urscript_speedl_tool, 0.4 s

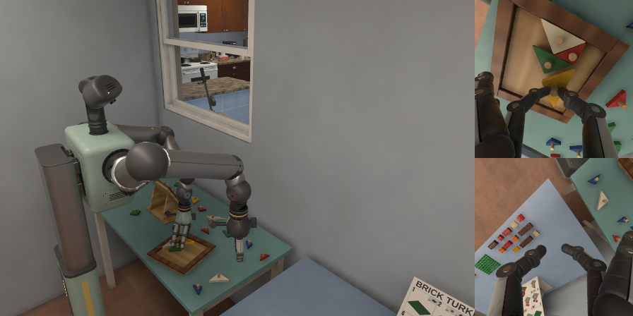R 9 747 908, 0 100 -1, -11 1 99, 24, tips 0 -21 145, 23 103 129, 0 20 147, -23 103 129. L -242 1012 1346, -2 100 -8, 24 8 97, 9, tips 0 15 145, 23 -95 135, 0 -12 146, -23 -95 135. Base. Camera 1091, 0 41 91, 100 -1 0

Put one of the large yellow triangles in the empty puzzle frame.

speedl(in_tool([0.000, 0.000, 0.000, 0.00, 0.00, 0.00]), a=5) # right
rq_move(206) # right
set_thumb([0.000, 0.000, 0.000]) # right
set_index([0.000, 0.000, 0.000]) # right
set_middle([0.000, 0.000, 0.000]) # right
set_ring([0.000, 0.000, 0.000]) # right
speedl(in_tool([-0.001, 0.005, 0.045, -0.09, 0.00, 0.02]), a=5) # left
rq_move(255) # left
set_thumb([0.000, 0.000, 0.000]) # left
set_index([0.000, 0.000, 0.000]) # left
set_middle([0.000, 0.000, 0.000]) # left
set_ring([0.000, 0.000, 0.000]) # left
set_base([0.000, 0.000, 0.000])
